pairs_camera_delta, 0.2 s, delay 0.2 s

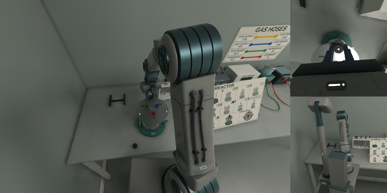R 32 1 741, 0 67 75, 93 -27 24, 29. Base. Camera 734, 0 -67 -74

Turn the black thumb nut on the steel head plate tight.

position x=+1 y=-2 z=-2 rotation rx=+0.0 ry=-0.6 rz=-0.7 grip=+12 | base forward=+0 left=+0 turn_left=+0.0
